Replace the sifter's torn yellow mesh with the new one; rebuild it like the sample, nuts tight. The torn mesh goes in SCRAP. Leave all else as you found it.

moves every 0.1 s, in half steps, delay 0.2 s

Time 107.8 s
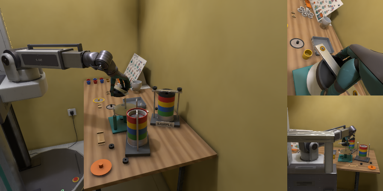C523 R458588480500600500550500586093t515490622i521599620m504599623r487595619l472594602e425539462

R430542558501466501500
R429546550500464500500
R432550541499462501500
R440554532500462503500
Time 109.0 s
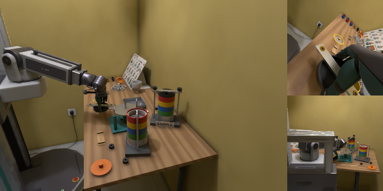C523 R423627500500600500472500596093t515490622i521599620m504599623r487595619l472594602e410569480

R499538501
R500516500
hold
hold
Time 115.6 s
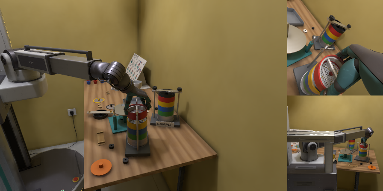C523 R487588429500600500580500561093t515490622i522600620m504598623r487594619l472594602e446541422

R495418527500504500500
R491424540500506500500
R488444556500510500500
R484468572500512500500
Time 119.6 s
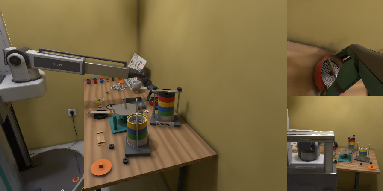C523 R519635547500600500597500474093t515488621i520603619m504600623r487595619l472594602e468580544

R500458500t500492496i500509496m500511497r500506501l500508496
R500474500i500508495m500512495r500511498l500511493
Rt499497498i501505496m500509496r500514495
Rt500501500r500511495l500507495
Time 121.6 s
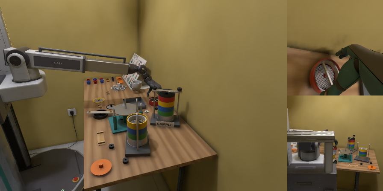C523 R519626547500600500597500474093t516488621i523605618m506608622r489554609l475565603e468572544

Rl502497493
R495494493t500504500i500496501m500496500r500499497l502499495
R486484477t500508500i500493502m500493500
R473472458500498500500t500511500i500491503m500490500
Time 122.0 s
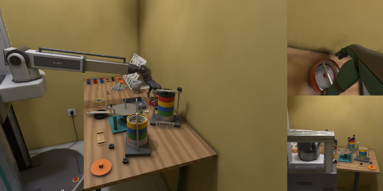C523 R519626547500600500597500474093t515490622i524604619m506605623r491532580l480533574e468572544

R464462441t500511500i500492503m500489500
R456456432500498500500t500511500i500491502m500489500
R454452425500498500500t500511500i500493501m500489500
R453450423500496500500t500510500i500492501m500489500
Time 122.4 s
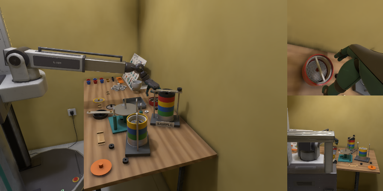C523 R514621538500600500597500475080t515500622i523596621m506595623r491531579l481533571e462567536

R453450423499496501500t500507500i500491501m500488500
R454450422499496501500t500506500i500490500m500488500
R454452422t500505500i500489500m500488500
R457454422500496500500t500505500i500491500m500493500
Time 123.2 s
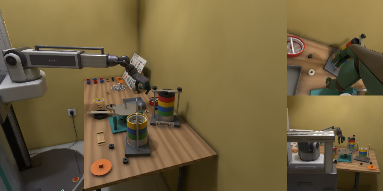C523 R493599505501600500598499481038t515518622i523573623m506570623r491531579l481533571e440549506

R485472409500494500500t500505500m500499500
R489476407499492501500t500504498i500497499m500497499r500500499l501500499
R494478404499492501500t500502500i500499500m500499500l501500500
R498484402500494500500t500501500
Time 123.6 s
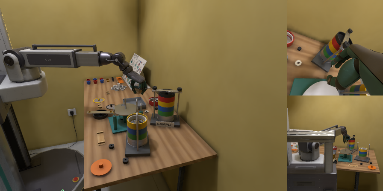C523 R488592485501600500599499486028t515525622i523568623m506568623r491531579l481533571e435543489

R500488401500494500500i500501500m500501500
R500490404499492501500m500501500
R497494407499492501500
R497500409500494500500
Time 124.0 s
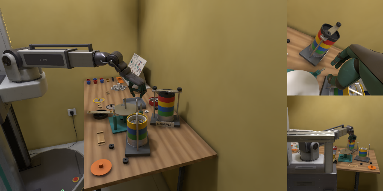C523 R487588464500600500600500491025t515527622i523567623m506567623r491531578l481532571e435540469

R498508412500494500500
R499520414500492500500
R504534418500492500500
R506540430
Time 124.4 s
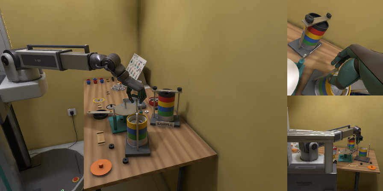C523 R486588444500600500600500497025t515527622i523567623m506568623r491531578l481532571e436539451

R507534450497498500500
R505522473497498500500
hold
R501502501
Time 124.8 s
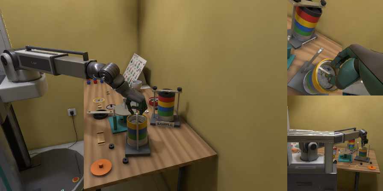C523 R487595429500600500600500501025t515527622i523567623m506568623r491531578l481532571e437546436

hold
R501500501
hold
hold
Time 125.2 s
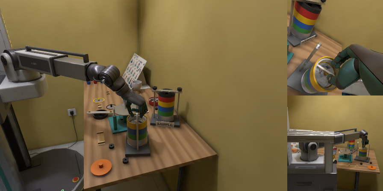C523 R487597427500600500600500502025t515527622i523567623m506568623r491531578l481532571e438547435

R502498504
hold
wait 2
R501510501500498500500t500504500i500498500m500497500
R501518501t500505500i500497500m500495500
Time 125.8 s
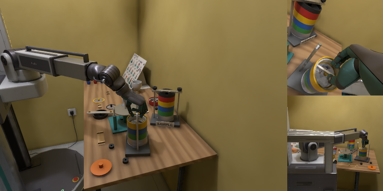C523 R487597427500600500600500502025t515527622i523567623m506568623r491531578l481532571e438547435

R501522501t500505500i500497500
R500522503500498500500t500505500i500496500m500495500
R500522503t500505500i500496500m500495500
R500520503i500496500m500495500
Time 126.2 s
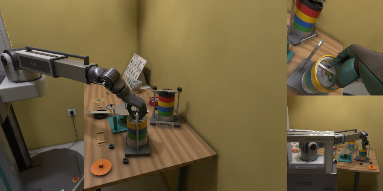C523 R487600427500600500600500503017t515532622i523564623m506563623r491531578l481532571e438549435

Rt499504500i500496499m500495500
Rt499504500i500496499m500495500
Rt500504500m500495500
Rt500500499i501500500m500500499
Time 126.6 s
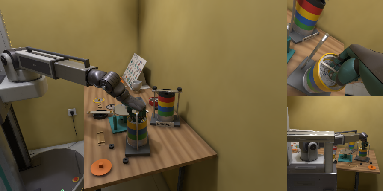C523 R487604427500600500600500503006t515537622i523559622m506557623r491531578l481532571e438553435

Rt500500499i500501500m500501499
hold
hold
Ri500503501
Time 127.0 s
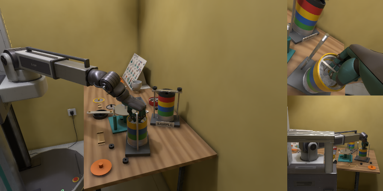C523 R487604427500600500600500503005t515537622i524558622m506557623r491531578l481532571e438553435

Rt501505498m500498499r500500499l501500499
Rt501511496i499500500m500495498r500499496l501499497
Rt500502500i500501500m500498500r501500500l501500500
Rt499498501i500499500m500501501r500500501
Rt500503499i500497499m499498499r500500499l501500501
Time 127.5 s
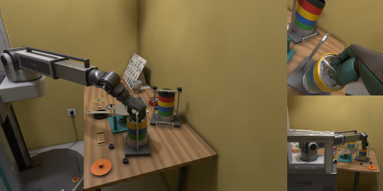C523 R487604427500600500600500503004t516540621i524561623m506556622r491531577l482532569e438553435

R501498501t501510496i499494499m499495498r500499496l501499497
R501486501t501513494i499493498m499494497l502499496
R500472503i499495499r500499496
R500464503i499494499m500494497r500499496l502500496
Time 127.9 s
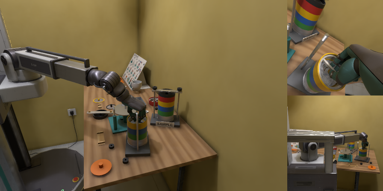C523 R487604427500600500600500503003t515540621i523560622m506556622r492531577l482531569e438552435

R499464501t501511496r500499496l501499496
R493472502500496500500m500493497r500499496
R480478504500492500500r500499496l501499496
R458484508500482500500t501512495r500499496
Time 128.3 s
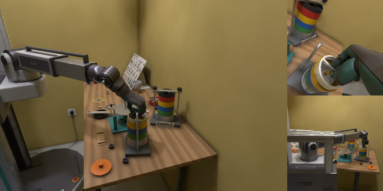C523 R487597427500600500600500503001t515541620i523559622m506556622r492530572l483531563e437547435

R437486511500474500500
R421490513501468501500r500499496l500501498
R413496517501466501500
R412506521500464500500
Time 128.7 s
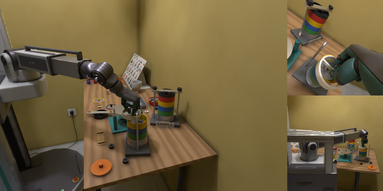C523 R478593428501600500599499516001t515541621i523559622m506556622r492528568l484530560e430543433

R414516525500464503500r500500497l500501499
R415528529500464503500
R418536535501464501500
R423544539501464501500
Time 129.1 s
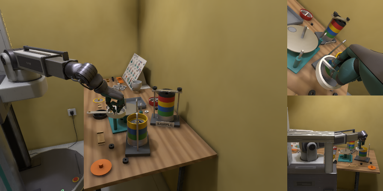C523 R459594432501600500591500541001t515541621i523559622m506556622r492528566l483530558e415544432

R430552542500464503500
R436558548500464503500r499501498
R444560552500464503500
R451562555501464501500
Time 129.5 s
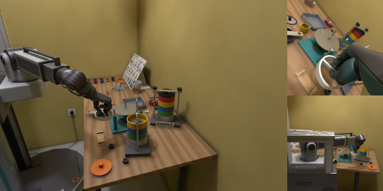C523 R443603440501600500577500563001t515541621i523559622m506556622r492528564l483531557e403552435

R457564561501464501500
R464564564500464503500
R471564565499464501500
R478562566500466500500
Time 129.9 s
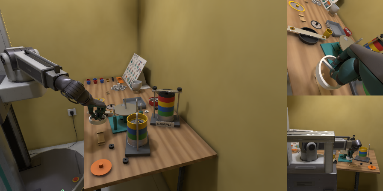C523 R431617452501600500558499582001t515541621i523559622m506556622r492528564l483531556e398563442

R485560565501468501500
R490550553501474501500
R497538537500482500500
R500530521500490500500
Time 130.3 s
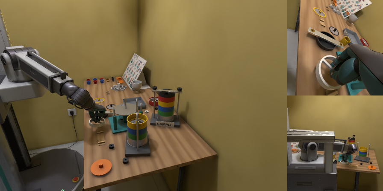C523 R426630466500600500535500594001t515541621i523559622m506556622r492528564l483531556e399574451

R501524508
R501512501
hold
hold
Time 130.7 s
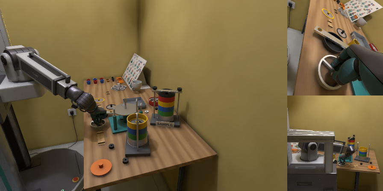C523 R425637471500600500526500596001t515541621i523558622m506556622r492528564l483531556e401579455

Rt501509496i500497499m500495498r500500499
Rt500503499i500499500m500498500
R501502501t500499500i500501500m500501500r499500500
R501498501r499500500
R503486500r500500499
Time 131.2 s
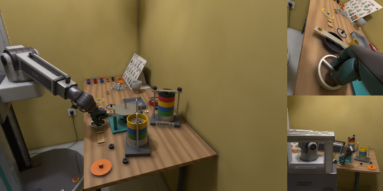C523 R425637471500600500526500596002t515540621i523559622m506556623r492528564l483531556e401580455

R501474499i500501500m500500499r500500499
R501468496t500498500i500503501m500502500
R502466489500504500500t500492500i500506501m500508500r500500503l500500502
R509456468500512500500t500487500i500509500m500511500r500501506l500500508
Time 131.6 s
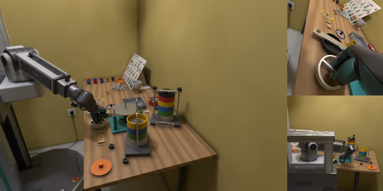C523 R425634471500600500527500596005t515539621i523560622m506558622r492528564l483531556e401577455

R515446447499518499500t500490501i500507500m500509500l500500510
R522436434497522497500i501503500r499502509l500500505
R528432429497526497500l500500505
R537434428497528497500r499502506l501500504
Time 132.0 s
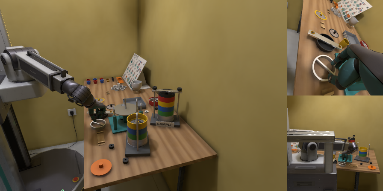C523 R428623462501600499536500593025t515528622i523568623m506568622r492529571l482531564e400569450

R545438431497528497500l500502506
R557442439497528497500r500501502l500501502
R566446446496528499500l500501502
R575452454496528499500l500501502
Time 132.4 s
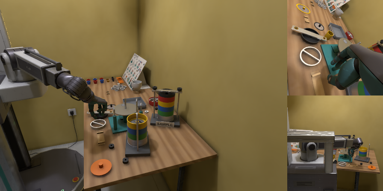C523 R436609447502600498554501584027t515527622i524568623m506569622r491531578l482531569e402558439

R586456461497530497500
R594464466497530497500
R600472469496528499500
R602480473496528499500
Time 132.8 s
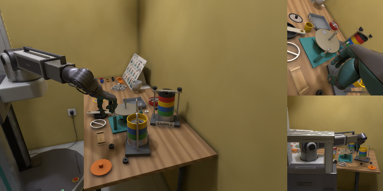C523 R453599437502600495571502570027t515527622i524568623m506569622r491532578l482532570e412548432

R601488477497530497500
R596502479497530497500
R590514483496528499500
R570524487496524499500
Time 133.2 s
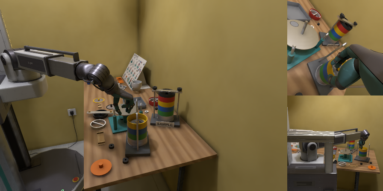C523 R474595430501600493585503553027t515527622i524568623m506569622r491532579l482532570e429544429

R548526491497520497500
R524518497
hold
R502500504499500499500
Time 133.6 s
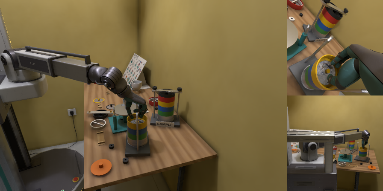C523 R487599427500600491592503538027t515527622i524568623m506569622r491532579l482532570e441547430

hold
R500502503t500502500i500496500m500499501
R500510503t500505500i500493499m500496500
R501518501t500505500i500493499
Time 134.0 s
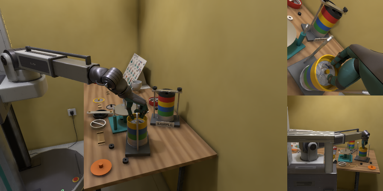C523 R487599427501600491592503538027t515527622i524568623m506569622r491532579l482532570e441548430

R501524501t500505500i500494499m500495500
R501524501t500505500i500497500m500495500
R501522501t500504500
R501520501t500504500i500499500m500495500
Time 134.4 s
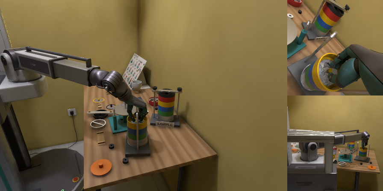C523 R487603427501600491592503538015t515532622i524560622m506564623r491532579l482532570e441551430

R500512503t500504500i500497499m500495500
Rt501502499i499498499m500499499r500499499l501500500
Rt502505497i499496499m500498498r500499496l501499497
Rl501499496
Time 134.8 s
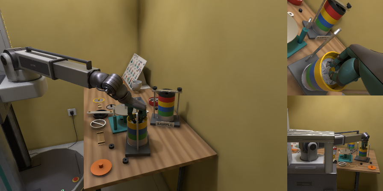C523 R487606427501600491592503538008t514536622i524559622m506559623r491532579l482532570e441554430

Ri499497500r500499496l502499496
R501506501t501505499r500499496l502499496
R501502501497500500500
Rt501506499i500499500m500499500r500499496l501499496
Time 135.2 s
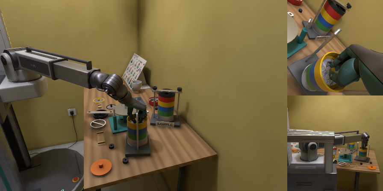C523 R487606427501600491592503538007t515536621i524558622m506559622r491531575l483531566e441554430

Rr500499496
hold
Rt501505498m500498499r500499496l500501498
hold
R501500501r500500496
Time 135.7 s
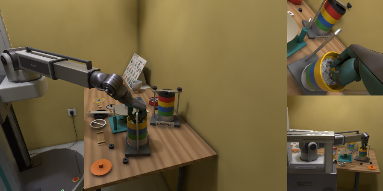C523 R487606427501599490592503538007t515537621i524558622m506559622r492529570l483530560e441554431

R501498501
R501492501t500504499m500499500r500500497
R500488503t500502499r500501498l500500502
R500484503r500501499
R501480501l500500503
R501472501t501504499
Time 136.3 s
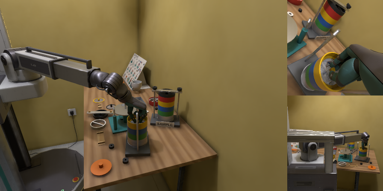C523 R487604427501599490592503538007t515537621i524558622m506560622r492529568l483531559e441552430

R500462503
R497446503
R495432503
R486422509500498500500m500498499r500499500l501500502
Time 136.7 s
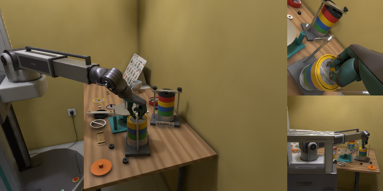C523 R487598427501599490592503538007t515537621i524558622m506559622r492530568l483531561e441547431

R478418518
R474428536501498501500
R473446554501498501500t500505499i499498500r500500498l501500500
R480468573500498500500t500506498i499497499m500498499r500500497
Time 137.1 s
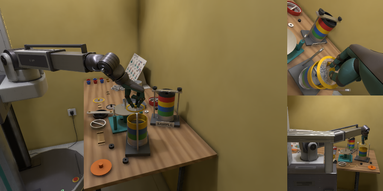C523 R484582429501599490592503539007t515537621i524558622m506559622r492529569l483531562e438533432

R485486589500498500500l501500499
R490504598m500497499r500500497l501501499
R493514601r500500497
R497522599l501500499
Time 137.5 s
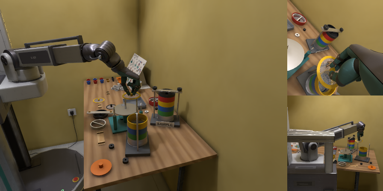C523 R479574444501599490591503540007t514537621i523558622m506559622r492529568l483530561e433527445

R499528598
R499532601500502500500
R500536602
R500540602
